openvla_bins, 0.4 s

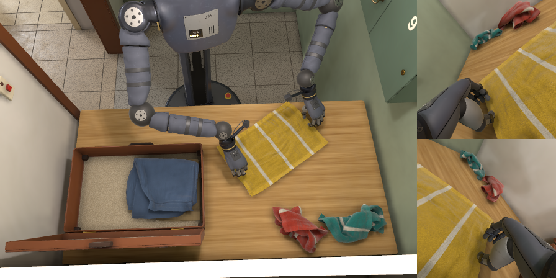R 130 112 1395, 3 36 93, 55 77 -32, 31, tips 15 24 124, 21 70 126, 4 71 125, -13 71 122, -28 73 109. L 448 -87 1465, 3 36 93, -55 -77 31, 27, tips 16 -28 123, 21 -69 125, 4 -71 125, -12 -71 122, -27 -73 109. Base. Camera 1402, -2 -35 -94

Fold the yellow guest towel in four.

130 132 144 128 128 128 85 128 128 128 128 128 128 128 128 128 128 128 128 128 128 128 125 134 143 127 129 128 86 129 127 128 128 128 128 128 130 128 128 128 128 128 128 128 128 128 128
